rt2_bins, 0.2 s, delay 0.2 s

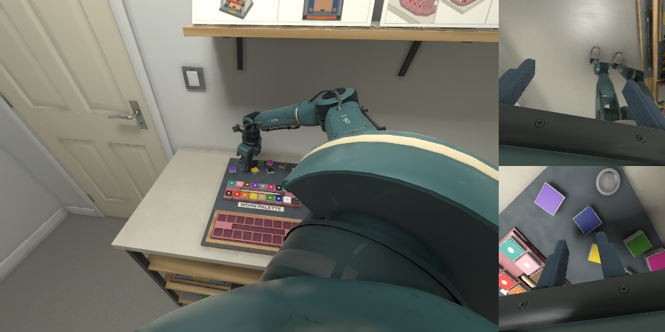R 474 -545 61, 14 1 -99, 11 -99 0, 35. L 347 350 357, 0 0 -100, 0 -100 0, 110. Base. Head -52 41. Camera 81 -66 590, 47 -59 -66, -78 -62 0

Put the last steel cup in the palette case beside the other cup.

0 145 120 128 129 125 120 173 128 128 128 128 128 128 0 128 128 128 128 128
